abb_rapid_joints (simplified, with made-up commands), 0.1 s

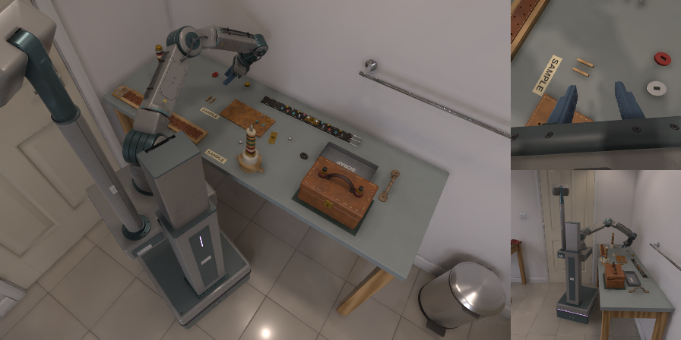R joints 54 62 -40 69 61 93 33, 329 -520 113, 41 45 -80, 72 -69 -2, 50. Torso joints 527. Base. Camera -650 170 1118, 42 -38 -82, -64 -77 3
MoveAbsJ [53.7,62.1,-39.6,69.1,60.8,93.2,33.4], v10, fine, tool0;
g_MoveTo 50.1;
Set_torso [526.9];
Set_base [0.0,0.0,0.0];

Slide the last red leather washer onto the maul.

MoveAbsJ [52.6,65.5,-37.9,64.2,67.0,87.7,44.7], v400, fine, tool0;
Set_base [-0.2,0.0,0.0];
